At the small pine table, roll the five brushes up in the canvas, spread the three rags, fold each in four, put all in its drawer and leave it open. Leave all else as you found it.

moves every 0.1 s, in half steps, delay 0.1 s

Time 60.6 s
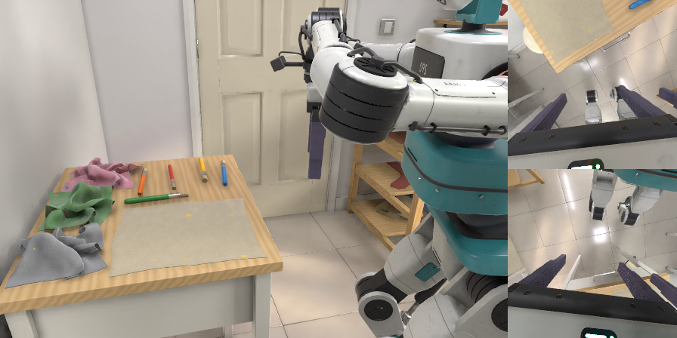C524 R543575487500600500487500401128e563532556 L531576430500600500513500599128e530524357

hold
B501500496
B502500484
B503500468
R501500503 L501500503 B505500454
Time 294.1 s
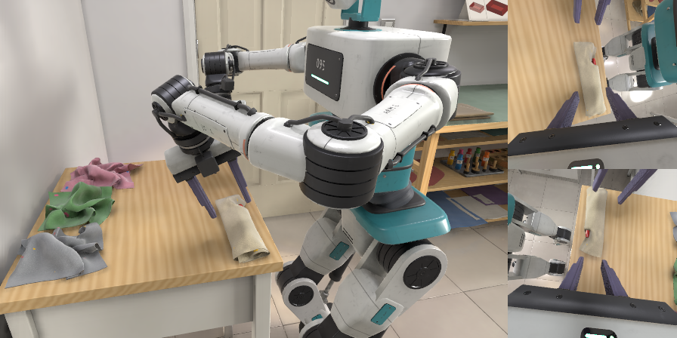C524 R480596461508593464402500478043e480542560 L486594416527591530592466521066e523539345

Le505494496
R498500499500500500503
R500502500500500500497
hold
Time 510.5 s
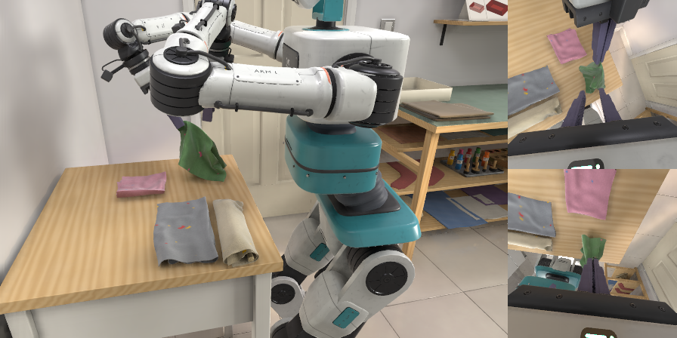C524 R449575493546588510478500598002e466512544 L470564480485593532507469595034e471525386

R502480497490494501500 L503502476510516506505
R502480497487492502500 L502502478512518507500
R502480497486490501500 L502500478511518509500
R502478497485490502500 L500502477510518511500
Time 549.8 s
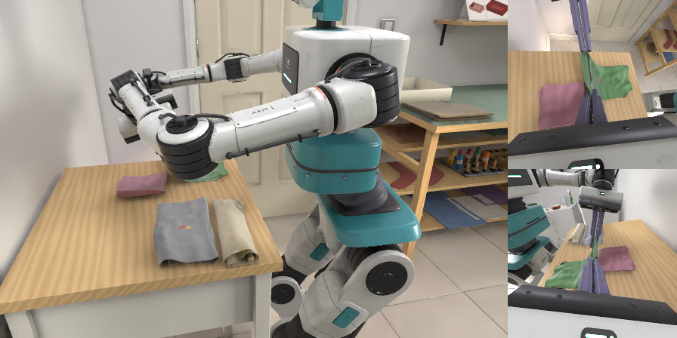C524 R432588507531542415406526479002e485550577 L439595483510584554594475521003e473549385

L496500495
hold
hold
R509500505498500511500 L508502498498500511500e501490487
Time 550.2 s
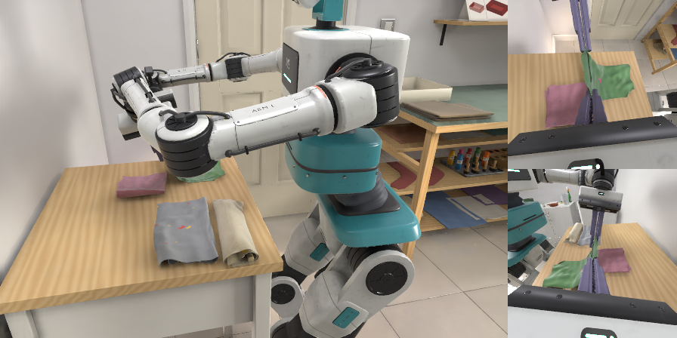C524 R431587507529543414405521479002e485550578 L438595483507584553595479521003e473548384

R518502509495500520500 L513504501495500520500
R528502512493500526500 L521506504493500526500
R534502514494500529500e555486545 L527506505492500528500
R537504513498500527500 L530508504492500525500
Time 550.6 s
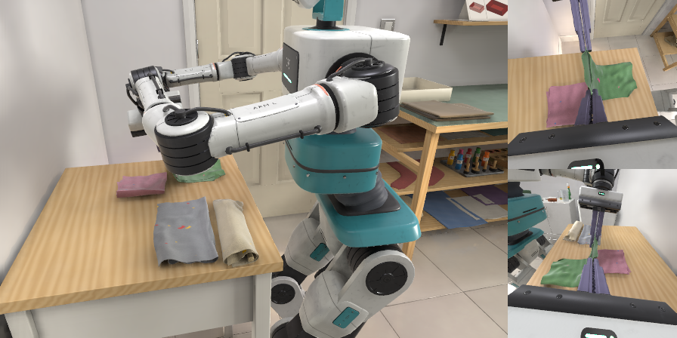C524 R434588507524543413403511478002e492550583 L440595484498586551597489522003e473546381

R538506511500500523500 L532510505492502521500
R538510511504500521500 L534512506491500518500
R538512511506500520500 L536514506490500517500
R539516512508502521500 L536516506488500516500
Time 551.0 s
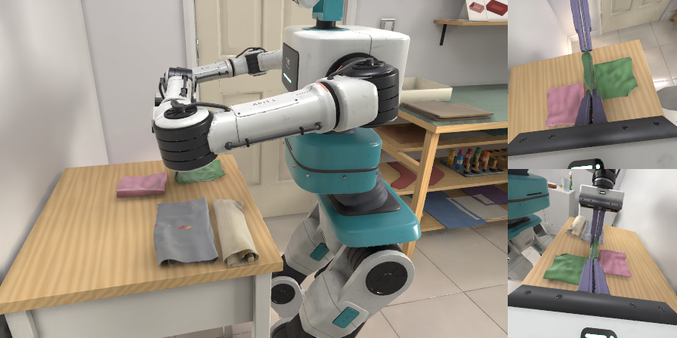C524 R442589509516545412403492478002e504546591 L446597485483587546597508522003e473544381

R539516512506502520500 L536518506489498514500
R538518511506502520500 L536520506488498516500
R538518511506502520500 L536522506487498518500
R537520513505502522500 L535524505487498518500
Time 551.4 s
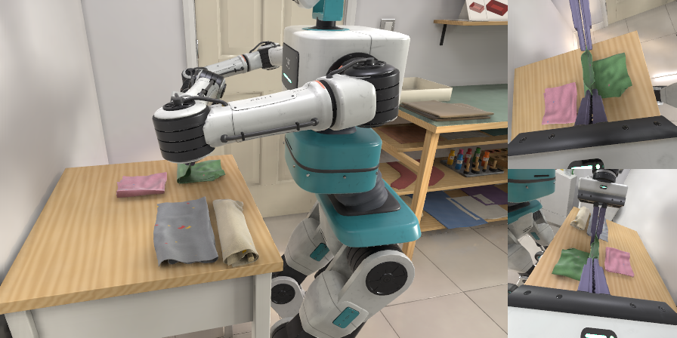C524 R451593512506552415405476479002e515541597 L455600487470587538595524522003e471543387

R535522512505502522500 L535524505488498516500
R533524511505504519500 L530522504488498516500
R532524510505504519500 L528522503491500515500e496498545
R530528511506506520500 L524520503493500515500e499504539
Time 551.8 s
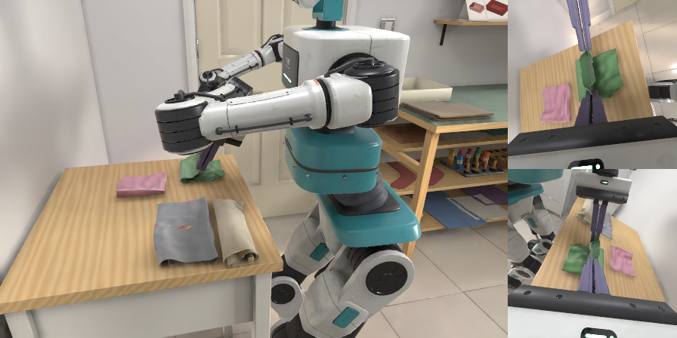C524 R459598513496555416409463480002e526535600 L462605489457585530590538521003e470544397

R529530510508506521500 L521516504495500516500e501506538
R528534512508506521500 L519514504495500516500
R525534513509506520500 L516514505496500514500
R520528510508506514500 L514510504497500510500
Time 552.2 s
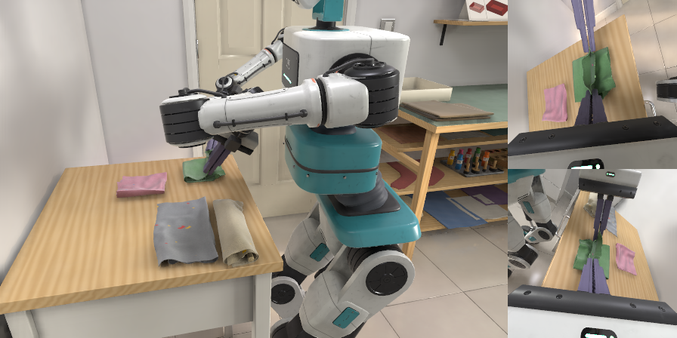C524 R466604515484557419416450481002e534529601 L466608490447580527585550519003e470544405

R514520508505506510500 L509506501499500506500
R508512507 L505504499498500503500
L504504498
hold
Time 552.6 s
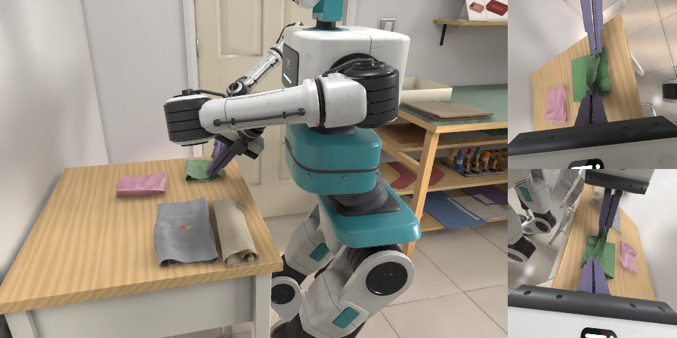C524 R469609516477558422419444482002e537526600 L467610491442577527582555519003e470545409

hold
R498500503502502501515 L502500497498500499506
R498498503502502501514 L500498496498500499513
R500496504 L499496497
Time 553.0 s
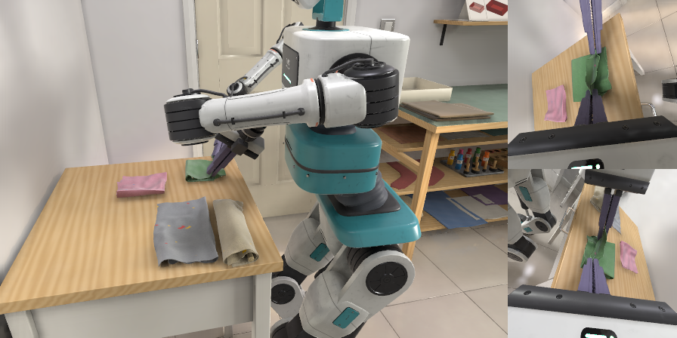C524 R469609516477558422419444482002e537526600 L468610491442577526582555518005e470545409

R501492503501500498516 L502494501501500498503
R501490503 L506490501502500497500
R504488505 L511488502502500492500
R506484509502502497500 L516482500503500488500
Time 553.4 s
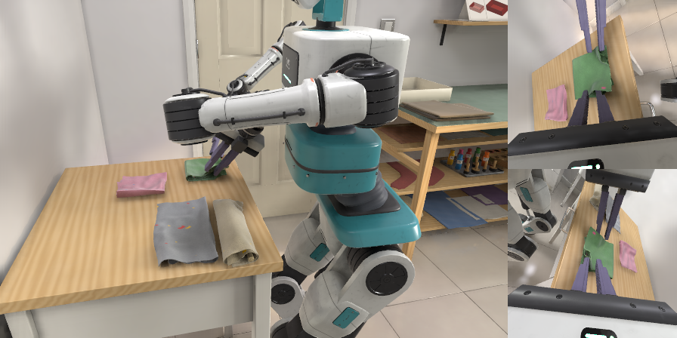C524 R469607517477559422419444482016e538525600 L468608491444578526583553518018e470545408

R506478513506502494503 L521472501502500485500
R505474515509504489500 L524466498502500485500
R505472515511504486500 L524464498504500486505
R503476511510504487500 L520470498504500486500
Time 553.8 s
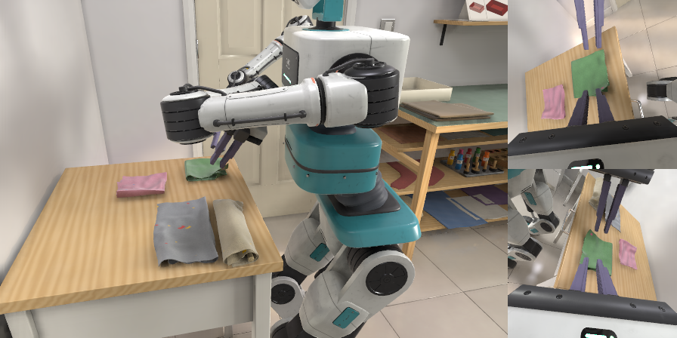C524 R471602520479564426415450481019e542521600 L473601491453584528588543519018e470543406

R502484508508504491500 L515478498502500489500
L507488500500500496496
L502496501
R500500500
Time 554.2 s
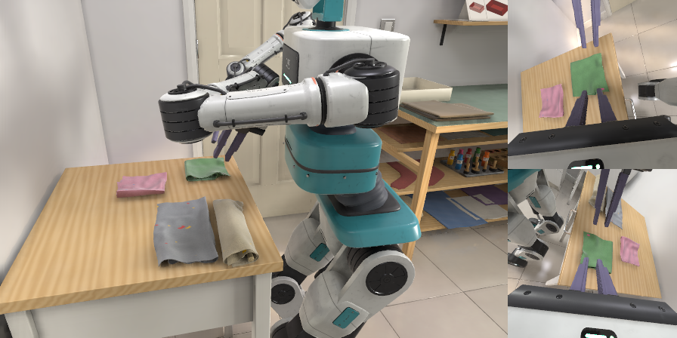C524 R471599521481569430412456481019e543517599 L476597491458586529590538520023e470542404

L500502500500500500507
hold
L500500500
hold
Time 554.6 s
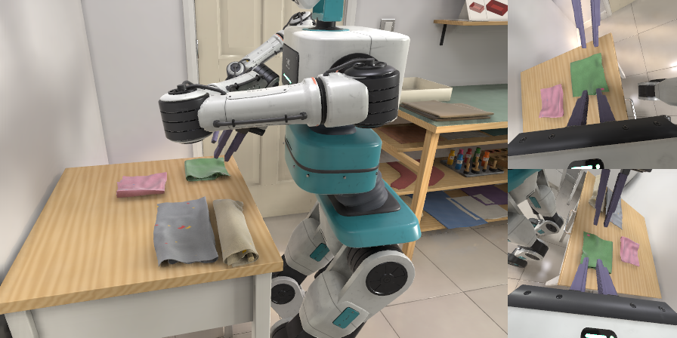C524 R471599522481568430412456481019e543517599 L476597491458586529590538520020e470542404

hold
R497498498501502498505 L500498496501498498500
R492494493503504495504 L499496490500494496503
R487488487505508489500 L499492483502490492500
R482484484505514484507 L497488477502486489504
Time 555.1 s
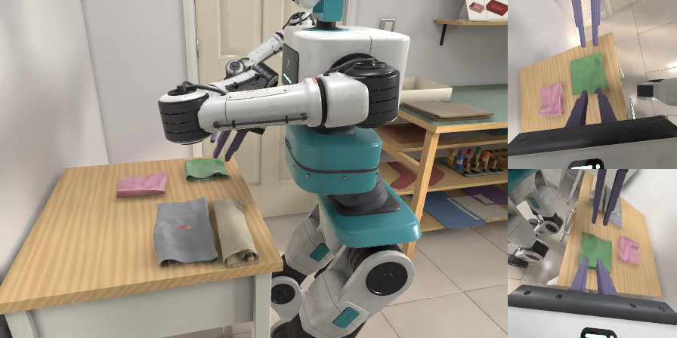C524 R470598521482570431411459482020e542517599 L476597489459587528591535523023e470542404

R477482477507518481500 L498484468501482487500
R473480475509520477507 L496482465502478485504
R471478471510522476500 L494482459503476483500
R468476469510524476510 L495482457503474483503
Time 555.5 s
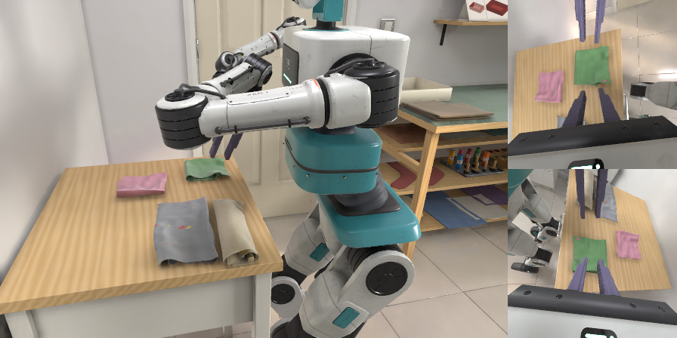C524 R465594515484577438404474493030e536522600 L475593482464590524589525537031e470542398

R464476467510526476500 L496484456501474482500
R464478467513528475504e409592480 L496486456500472484504
R468484464512528477500e406576469 L496488456501472487500
R471486464511528478503 L497490458501474487503
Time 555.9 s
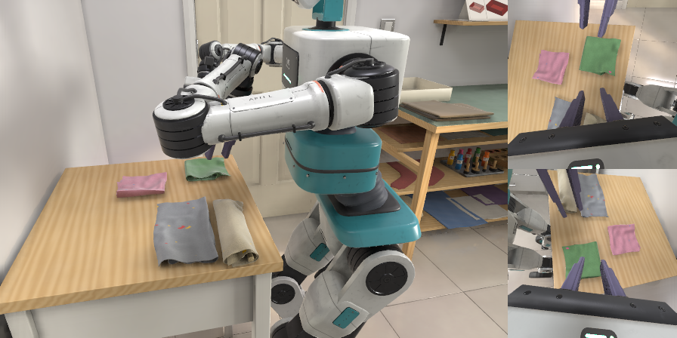C524 R458589509488584446401491508039e519540598 L474590474471594520584515553038e471543390

R474492466510526480500 L498494461500476488500e506492475
R476496467510522483500 L498498464499476490503e504482470
R480500464509522485500 L498500464501474491500e507486474
R481500463508522484505 L498502464501474491503e508496472
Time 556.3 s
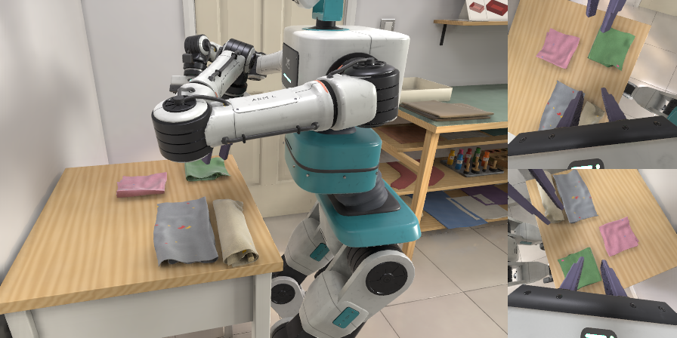C524 R451587500492590456404505528042e500551589 L474588464476596515571507570044e472541383

R480502460508522484500 L497504463500474493500e508488472
R478502459507524485503 L498504461500472493503e508478463
R478502456508524486500 L499504460501470491500e511486462
R480502453508524486503 L499506460500470493503
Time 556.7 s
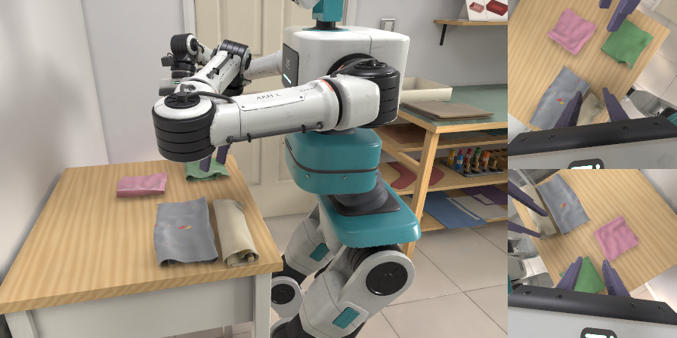C524 R447588491496593463412515546050e487554578 L473589455479597511555502584050e474538376

R481502451508524486500 L499508460500468493500
R482502452507524488500 L499508460500468493503
R482502452507522488500 L499508460501468494500
R485504451507522488505 L499508460500470496500
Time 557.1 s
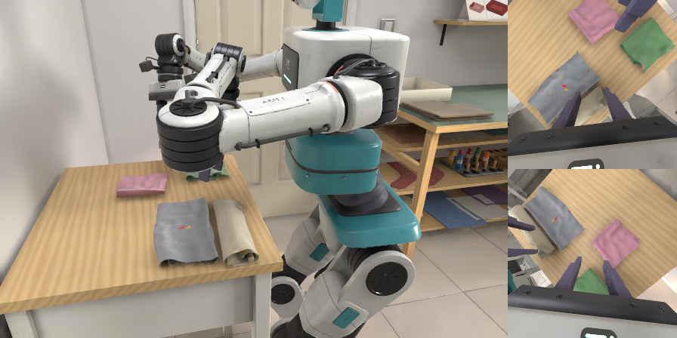C524 R443588482499595468422519560053e475554565 L473591447482598507536500593056e477539369

R486504450508522491500 L499510460499470495500
R491502450508520491500 L499510462499470495505
R494504452507520492500 L498508464499472497500
R496504453508520495503 L497508466499472497500
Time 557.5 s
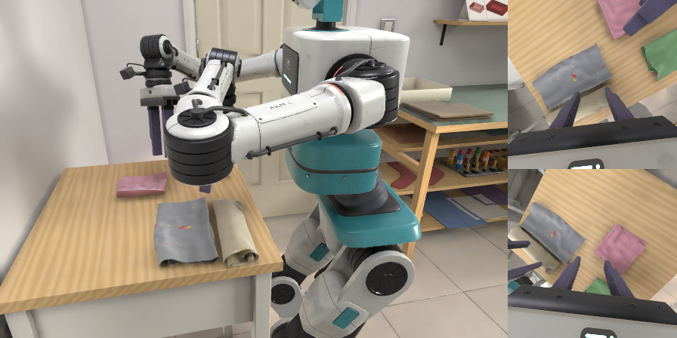C524 R440589470504597475437522574058e468552551 L473593438485599503510499599061e480540363

R502504454508518495500e481482451 L498508468499474497500
R506502455508516495500e482472456 L499508471499478497503
R509504454508514495500e485476456 L501506475499480497500
R510506452507514497500e487488448 L500506477499482497500
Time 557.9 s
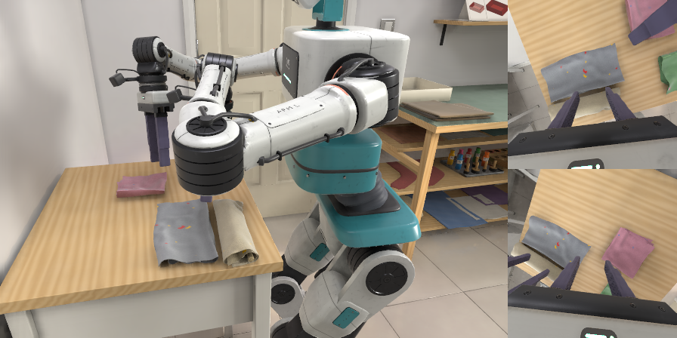C524 R441590460505598481448519583061e463548540 L472595431487599500491499600064e484541358

R509506450508514498500 L500506481498484499500
R512508446508514498503 L499504486498486499500
R511508443508514498500 L500502488500492500500
R512508442510514499500 L500502493500494500504
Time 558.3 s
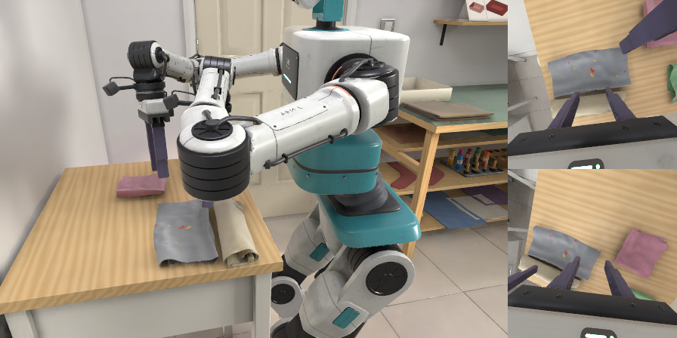C524 R443591448505599487458514590061e461546528 L472596427488599498480500598064e486542355

R512508442510514499500
R513510444508514498500
R512508446507512500500 L500500500
R511508448508512502500 L500500500500500500497
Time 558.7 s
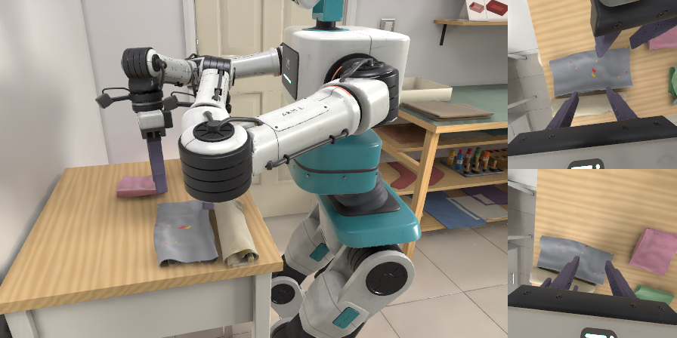C524 R446593435506600494468508594064e461544512 L473596427488599497478500598068e487542354

R510508452506510501500
R510508457504508500505e512486449
R507506465504508500500e510474460
R506504471504506500500e511476467
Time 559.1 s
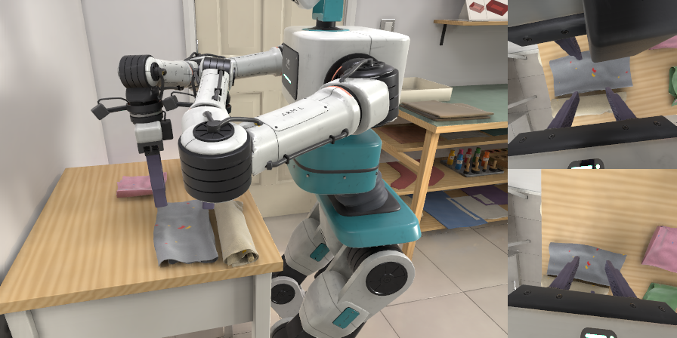C524 R448595425505600499475502597064e464541499 L472596426488599497478500598065e487542355

R504502479502504501500e508486472
R503502488502502501497e506492487
Re502498497
R501500498
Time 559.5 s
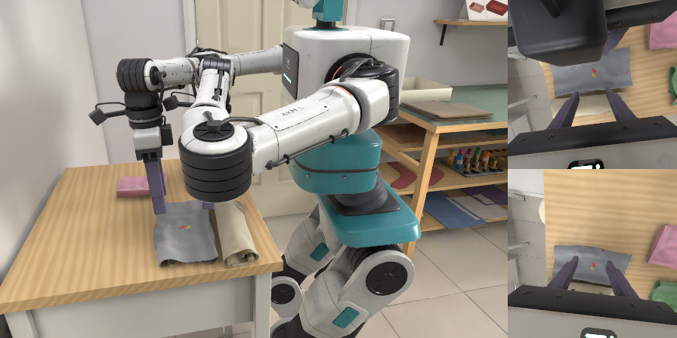C524 R449596421505600501478500598067e466537493 L473596427488599497478500598065e487542355

hold
hold
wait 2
R502510501499500502500 L498510499499500502500
R503522502498500503500 L497522498
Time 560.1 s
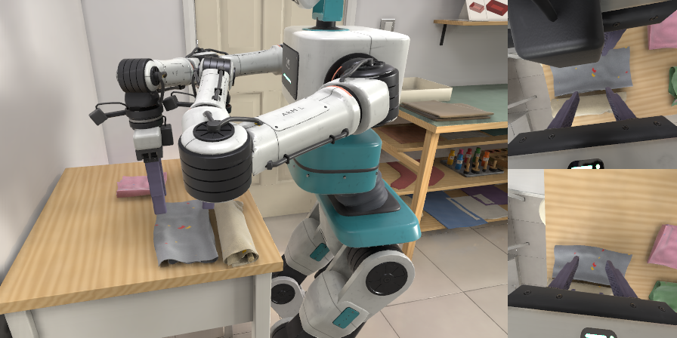C524 R449596421505600501478500598066e466537492 L472596426488599497478500598065e487542354

R505536503500500504500 L496536500500500504500
R508544502499500506500 L493544500499500506500
R506544501499500506500 L494544499499500506500
R503540502500500504500 L496540500
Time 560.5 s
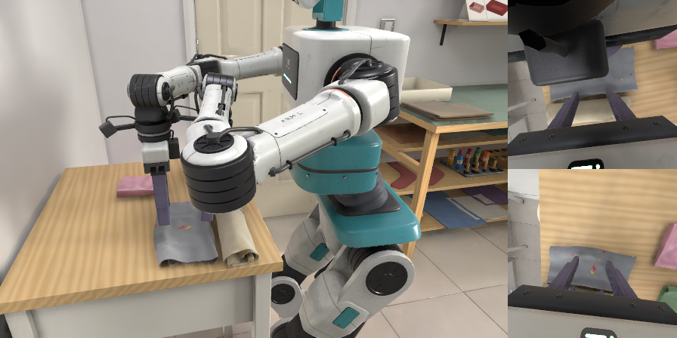C524 R450603422501600500478500597066e466541495 L471603426485599496478500598065e487546354

R502532501499500502500 L498530499
R502524501 L498522499
R500518500 L500518500
R500516500 L500514500
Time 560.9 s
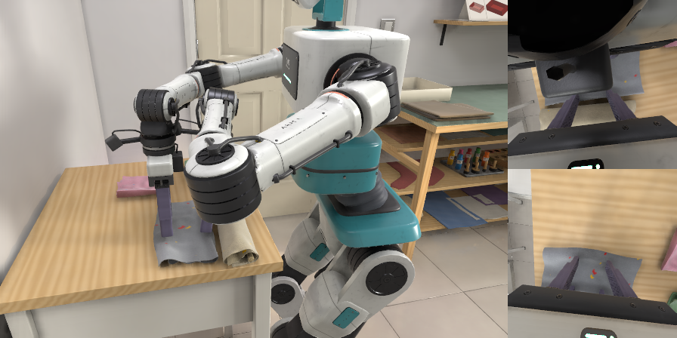C524 R451610422499600500478500598066e466545496 L471610426484599496478500598065e489549354

R501514498 L500512500
R500512500 L500512500
R500510500 L500510500
R500506500 L500506500
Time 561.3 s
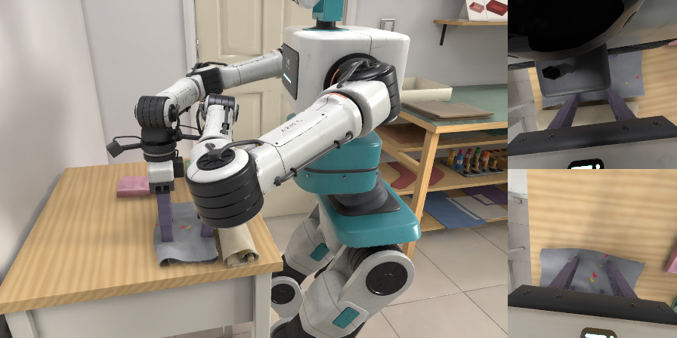C524 R451614422499600500478500597066e466546496 L471613426484599496478500598065e489551354

R500504500
hold
R500504500500500500495 L500504500500500500495
hold
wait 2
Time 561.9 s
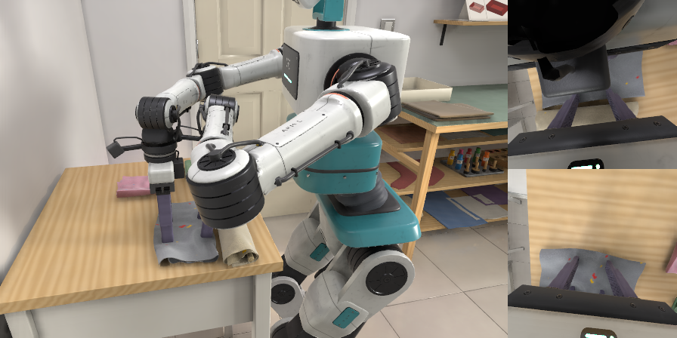C524 R451614422499600500478500597061e466547496 L471613426483599496478500598065e489551354

hold
hold
R500504500500500500495 L500504500500500500495
hold
hold
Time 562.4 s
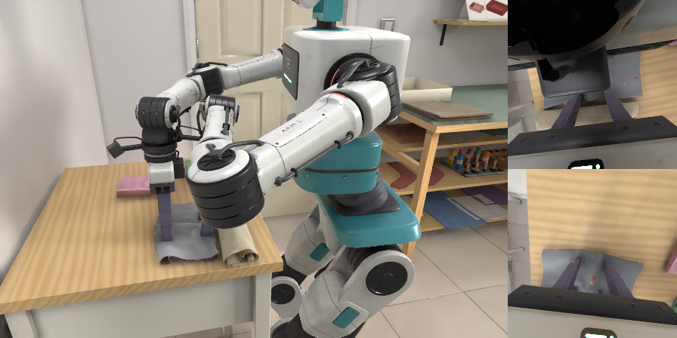C524 R451614422499600500478500597056e466547496 L471613426483599496478500598056e489551354

hold
R500504500500500500495 L500504500500502500496
hold
L501504498500500500500
hold
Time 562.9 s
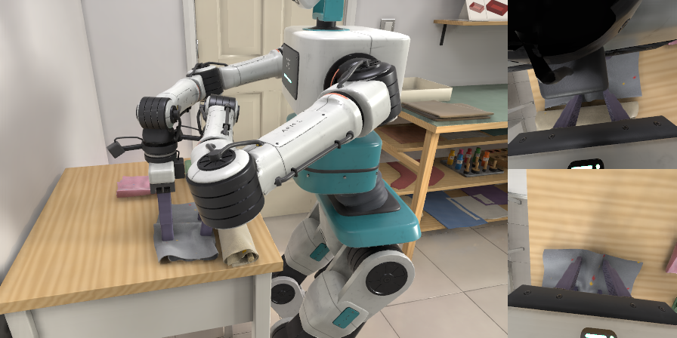C524 R451614422499600500478500598051e466547496 L471613426483598496479500598052e489551354

R500504500501500498495 L500504500500500500494
hold
hold
hold
R500504500500500500495 L500504500500500500496
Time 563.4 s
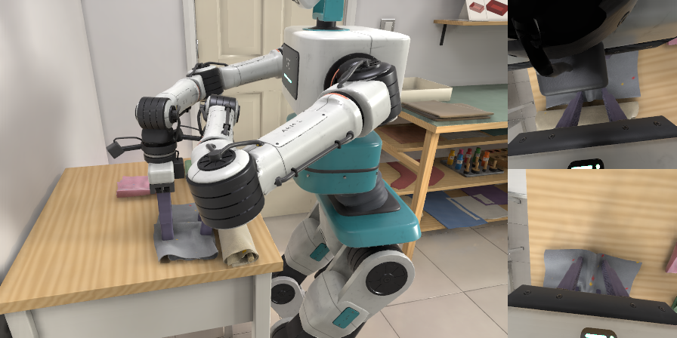C524 R451614422499600500478500598046e466547496 L471613426483598496478500598046e489551354

hold
hold
hold
R500504500500500500496 L500504500500500500495
hold
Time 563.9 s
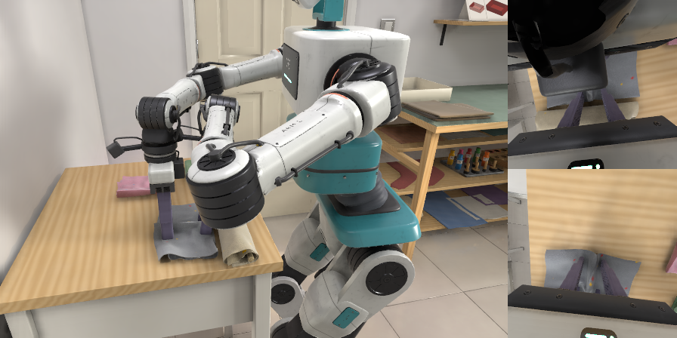C524 R451614422499600500478500597041e466547496 L471613426483598496478500598042e489551354

hold
hold
R499504502500500500494 L501504498501500498495
hold
L500504500
